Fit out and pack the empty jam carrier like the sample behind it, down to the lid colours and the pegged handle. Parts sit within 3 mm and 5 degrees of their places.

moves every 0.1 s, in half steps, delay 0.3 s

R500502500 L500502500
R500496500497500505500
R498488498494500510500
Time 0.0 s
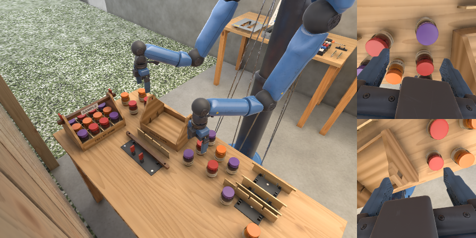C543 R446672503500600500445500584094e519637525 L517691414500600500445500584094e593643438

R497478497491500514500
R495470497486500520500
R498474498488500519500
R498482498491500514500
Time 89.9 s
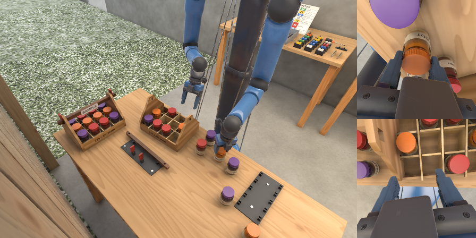C543 R511685477480592468415499552068e514643574 L550710420497598517402500482049e597647476

R540508468490466502500
R540512467490466502500
R537514465490466500500
R535518465489466498500
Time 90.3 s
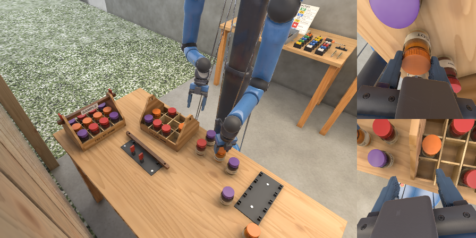C543 R520684471487590458404499528068e512644573 L550710420497598517402500482049e597647476

R533520464489466498500
R532524460490466500500
R530526460489466498500
R531528462489466496500
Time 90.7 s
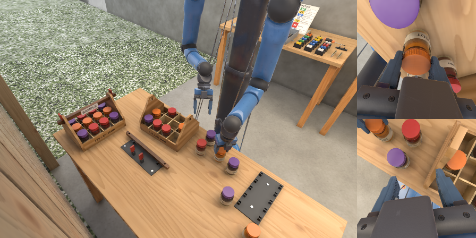C543 R529687463499586449400500502068e512644571 L550710420497598517402500482049e597647476

R528530461489466496500
R527530463491466498500
R523526466491470498500
R517520474493478495500
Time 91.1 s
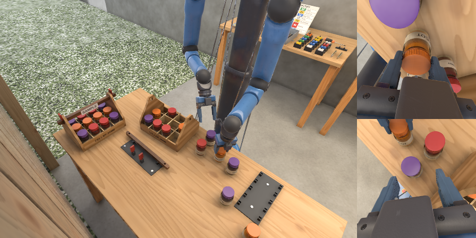C543 R536693454514582444403500475068e514646566 L550710420497598517402500482049e597647476

R509514484495486497500
R505506493
hold
hold
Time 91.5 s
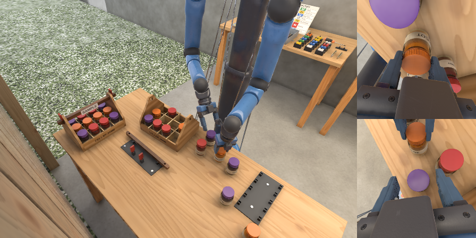C543 R541698447529577444411500455068e516647559 L550710420497598517402500482049e597647476

hold
hold
L500484500
L496466499
L478450495496498499500
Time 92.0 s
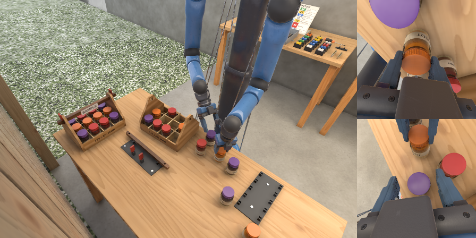C543 R541699446530577443412500452068e516647558 L550710420497598517402500482049e597647476

L457440491491498498500
L434438488487498499500
L415440486485496497500
L406446490485496497500
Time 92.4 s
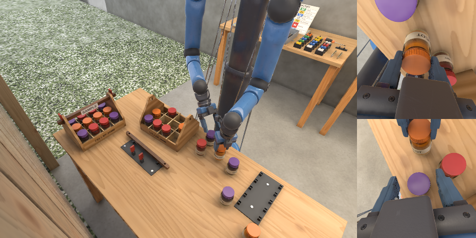C543 R541699446530577444412500452068e516647558 L548704420497599516402500481049e597647475

L403452495487498499500
L402458503489498498500
L401462514491498498500
L402468530
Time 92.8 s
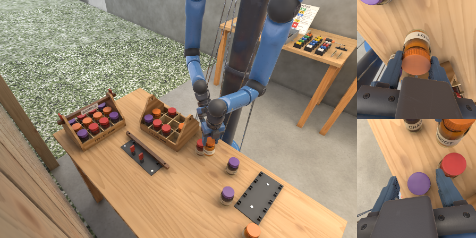C543 R541699446530577444412500452068e516647558 L531690417499600505402500479049e589647468

L405476544
L411484559503502503500
L418492572507502503500
L429498584511504504500
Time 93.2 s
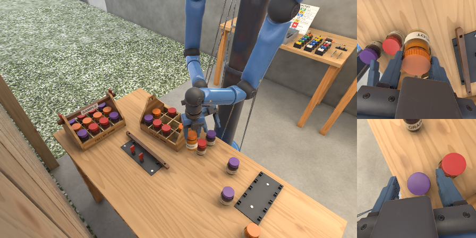C543 R541699446530577444412500452068e516647558 L509682420501600499403501478049e575644461

L437502592511504504500
L446506598511504504500
R502506500 L457508602513506503500
R502520502 L466510606513506503500
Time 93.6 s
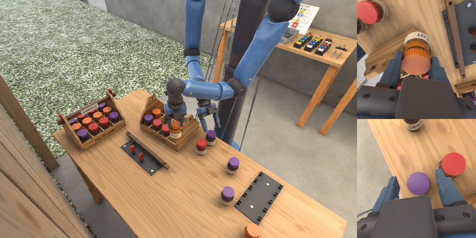C543 R541699446530577444412500452068e516647558 L490680436500600503402500479049e563641461

R500534502 L475510606511506502500
R500542502 L483510598509506502500
R500544502500500500491 L490510582507506503500
R500536500 L495508559504504501500
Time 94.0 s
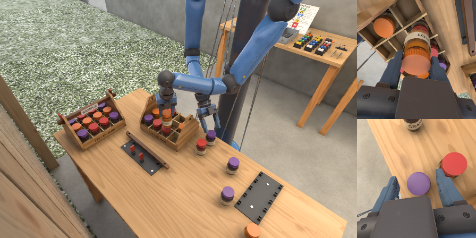C543 R541701446530577444412500452068e516647558 L480681458498599512401500483049e558639466

R500522500 L498504535
R500510500 L499502515502502500500
hold
hold
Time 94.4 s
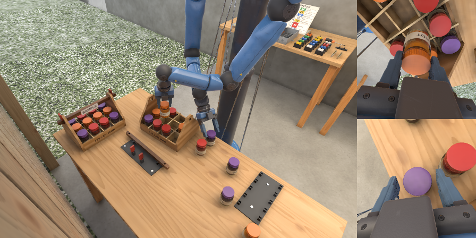C543 R541709446530577444412500452068e516647557 L477683477498599516401500487049e557639471

R500502500500500500479
hold
hold
hold
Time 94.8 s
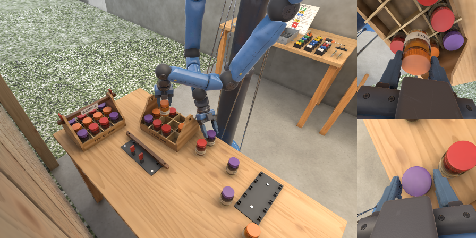C543 R541710446530577444412500452059e516647557 L476683479498599517401500488049e556639471

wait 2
L514500491
L530500477
L542500468
L547500463
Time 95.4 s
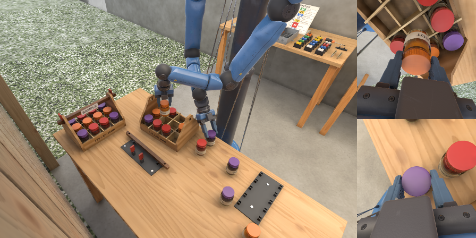C543 R541710446530577444412500452049e516647557 L476683479498599517401500488049e556639471

L542502466
L532506477
L518520488500500500500
L507536494
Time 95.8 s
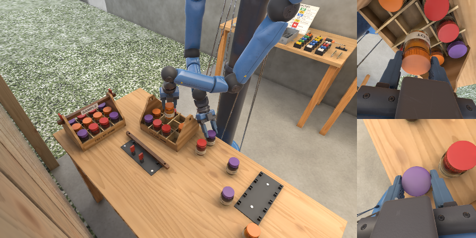C543 R541710446530577444412500452049e516647557 L485683472498599517401500488049e564642469

L502554498
L500566500
L500568500
L500564500
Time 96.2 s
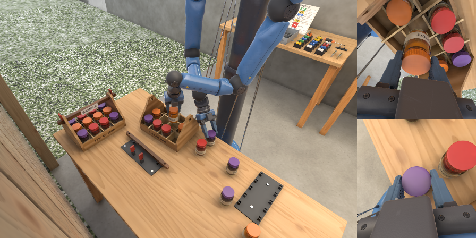C543 R541710446530577444412500452049e516647557 L489687468498598517401500488049e569644469

L500550500
L500534500
L500522500
L500518502500500500510
